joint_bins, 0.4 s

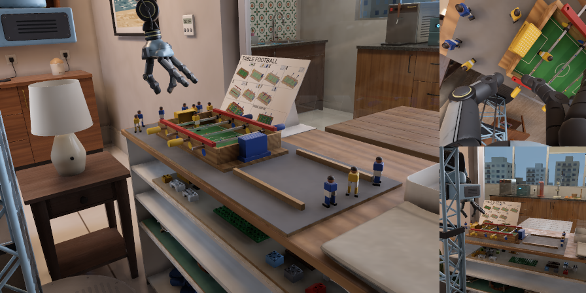R joints -53 45 -26 128 56 14 36, 521 225 190, 7 -8 -99, 56 -82 11, 32, tips 0 -29 176, 30 124 157, 0 26 178, -30 123 158. Torso joints 731. Base. Camera 53 -1098 420, 44 84 -32, 88 -48 -6

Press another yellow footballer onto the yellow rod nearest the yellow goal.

116 127 161 136 115 96 101 53 128 128 128 128 128 128 128 128 128 128 129 127 128 128 128 128
